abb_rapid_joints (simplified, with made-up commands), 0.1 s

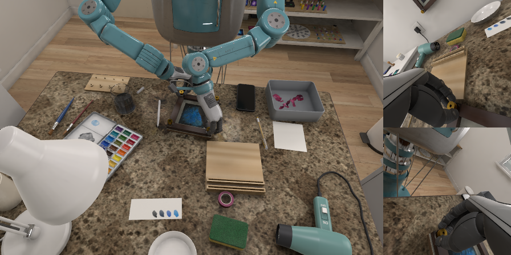R joints 71 21 -79 81 100 -72 -72, 433 -23 47, 0 0 -100, -55 84 0, 11, tips 14 33 125, 24 59 126, 7 58 126. L joints 73 9 -80 69 28 -94 102, 600 98 49, -1 0 -100, -73 -68 0, 12, tips 15 -32 124, 24 -59 125, 7 -60 126. Torso joints 269. Base. Camera 1072 98 672, -60 -8 -80, -12 99 0
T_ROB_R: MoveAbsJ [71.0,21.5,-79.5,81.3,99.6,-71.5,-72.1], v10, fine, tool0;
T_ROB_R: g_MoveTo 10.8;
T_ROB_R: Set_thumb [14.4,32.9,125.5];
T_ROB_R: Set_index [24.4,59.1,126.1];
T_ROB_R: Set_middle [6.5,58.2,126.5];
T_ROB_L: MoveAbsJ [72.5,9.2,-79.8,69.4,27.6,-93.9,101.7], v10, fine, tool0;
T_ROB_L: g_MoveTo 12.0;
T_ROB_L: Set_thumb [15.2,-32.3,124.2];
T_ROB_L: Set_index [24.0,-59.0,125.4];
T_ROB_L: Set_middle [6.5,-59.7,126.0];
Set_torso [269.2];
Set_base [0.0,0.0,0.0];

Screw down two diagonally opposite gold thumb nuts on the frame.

T_ROB_R: MoveAbsJ [69.1,28.2,-80.0,93.0,89.1,-58.8,-46.5], v500, fine, tool0;
T_ROB_R: g_MoveTo 0.0;
T_ROB_R: Set_thumb [16.4,48.9,119.5];
T_ROB_R: Set_index [22.4,52.1,123.1];
T_ROB_R: Set_middle [5.5,52.2,122.5];
T_ROB_L: MoveAbsJ [73.6,17.4,-83.4,79.6,29.3,-82.1,88.3], v500, fine, tool0;
T_ROB_L: g_MoveTo 11.7;
T_ROB_L: Set_thumb [15.1,-31.1,124.1];
T_ROB_L: Set_index [24.0,-58.0,125.3];
T_ROB_L: Set_middle [6.5,-57.7,125.0];
Set_torso [268.4];
Set_base [0.1,-0.2,0.0];
